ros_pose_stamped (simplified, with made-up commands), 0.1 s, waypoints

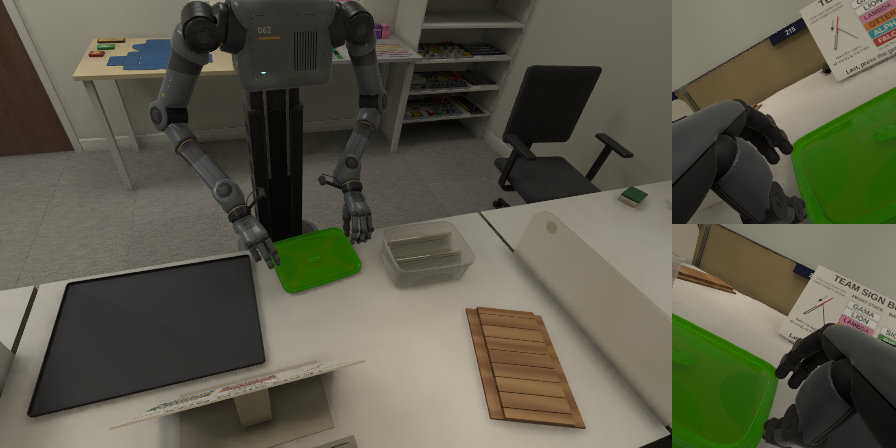R 502 -167 42, 39 28 -88, 91 6 42, 44, tips 14 16 124, 26 76 124, 6 75 125, -13 40 67. L 488 86 43, 41 -20 -89, -91 -5 -41, 47, tips 14 -13 124, 26 -76 125, 6 -76 124, -15 -76 121. Base. Camera 1181 -292 814, -67 31 -68, 36 93 7
right_pose: {position: {x: 0.5025, y: -0.1671, z: 0.0423}, orientation: {x: 0.641, y: 0.727, z: 0.240, w: 0.056}}
right_gripper: {position: 0.0436}
right_thumb: {thumb_x: 0.0142, thumb_y: 0.0155, thumb_z: 0.1239}
right_index: {index_x: 0.0262, index_y: 0.0757, index_z: 0.1244}
right_middle: {middle_x: 0.0056, middle_y: 0.0755, middle_z: 0.1249}
right_ring: {ring_x: -0.0131, ring_y: 0.0399, ring_z: 0.0668}
left_pose: {position: {x: 0.4881, y: 0.0863, z: 0.0429}, orientation: {x: -0.691, y: 0.684, z: -0.223, w: 0.077}}
left_gripper: {position: 0.0468}
left_thumb: {thumb_x: 0.0145, thumb_y: -0.0127, thumb_z: 0.1236}
left_index: {index_x: 0.0262, index_y: -0.0760, index_z: 0.1245}
left_middle: {middle_x: 0.0056, middle_y: -0.0760, middle_z: 0.1245}
left_ring: {ring_x: -0.0152, ring_y: -0.0762, ring_z: 0.1209}
base: {forward: 0.0000, left: 0.0000, turn_left: 0.000}

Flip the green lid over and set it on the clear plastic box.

right_pose: {position: {x: 0.4520, y: -0.1186, z: 0.1022}, orientation: {x: 0.701, y: 0.696, z: 0.149, w: -0.048}}
right_gripper: {position: 0.0423}
right_thumb: {thumb_x: 0.0230, thumb_y: 0.0174, thumb_z: 0.1238}
right_index: {index_x: 0.0259, index_y: 0.0758, index_z: 0.1244}
right_middle: {middle_x: 0.0056, middle_y: 0.0754, middle_z: 0.1250}
right_ring: {ring_x: -0.0133, ring_y: 0.0399, ring_z: 0.0661}
left_pose: {position: {x: 0.4635, y: 0.1268, z: 0.1086}, orientation: {x: -0.686, y: 0.716, z: -0.127, w: -0.031}}
left_gripper: {position: 0.0413}
left_thumb: {thumb_x: 0.0240, thumb_y: -0.0185, thumb_z: 0.1243}
left_index: {index_x: 0.0257, index_y: -0.0760, index_z: 0.1245}
left_middle: {middle_x: 0.0056, middle_y: -0.0763, middle_z: 0.1244}
left_ring: {ring_x: -0.0148, ring_y: -0.0756, ring_z: 0.1209}
base: {forward: -0.0001, left: 0.0000, turn_left: 0.000}
